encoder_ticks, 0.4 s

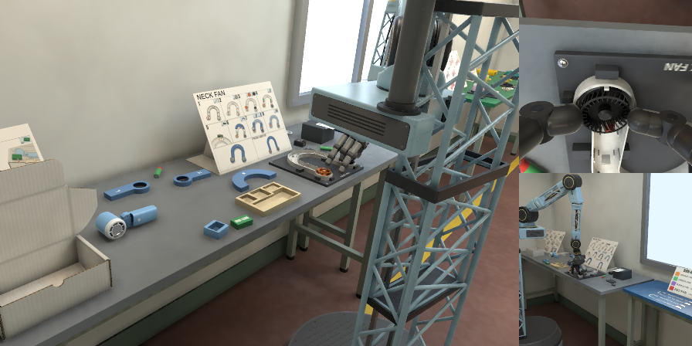R joints 50 56 8 131 -30 -12 -119, 429 -261 34, 20 10 -98, -21 98 5, 38, tips 0 -32 156, 30 98 175, 0 29 158, -30 98 175. Torso joints 677. Base. Camera -572 961 626, 72 -57 -40, -59 -80 7
2615,2680,2133,3540,1711,1914,699,38,0,-32,156,30,98,175,0,29,158,-30,98,175,677,0,0,2048

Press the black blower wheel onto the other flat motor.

2618,2672,2138,3544,1709,1919,703,40,0,-34,157,30,99,175,0,29,159,-30,101,173,676,0,0,2048
